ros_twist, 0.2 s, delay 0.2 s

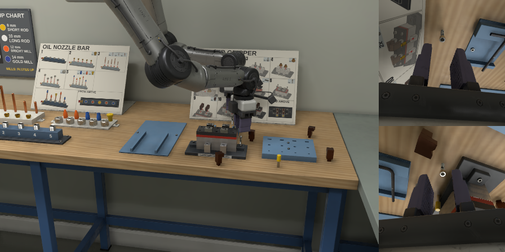R 436 24 67, 0 0 -100, 49 -87 0, 30. L 384 213 79, 0 0 -100, -1 -100 0, 30. Base. Camera 500 -1310 573, -17 92 -36, 98 18 0

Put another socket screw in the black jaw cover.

right_twist: {linear: {x: 0.005, y: 0.000, z: -0.044}, angular: {x: 0.00, y: 0.00, z: 0.00}}
right_gripper: {position: 0.030}
left_twist: {linear: {x: 0.000, y: 0.000, z: 0.000}, angular: {x: 0.00, y: 0.00, z: 0.00}}
left_gripper: {position: 0.030}
cmd_vel: {linear: {x: 0.000, y: 0.000}, angular: {z: 0.00}}
